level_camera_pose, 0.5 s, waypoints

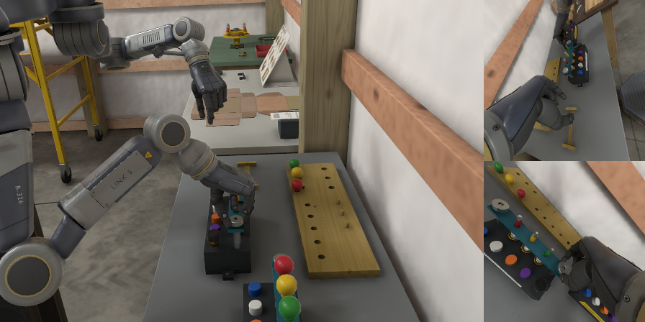R -32 472 733, 1 100 1, 97 -1 24, 9, tips 5 29 122, 17 63 125, 6 44 66, -9 40 59, -21 40 53. L -111 385 1096, 0 100 0, -47 0 88, 21, tips 15 -22 124, 15 -72 125, 6 -43 74, -10 -41 66, -21 -39 60. Base. Camera 598, -2 43 90, 100 4 0
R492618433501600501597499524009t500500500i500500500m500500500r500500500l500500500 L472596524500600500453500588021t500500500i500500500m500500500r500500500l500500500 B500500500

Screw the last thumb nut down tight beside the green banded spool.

R492618432501600500597499523000t515526491i503475489m500501497r499501498l500502498
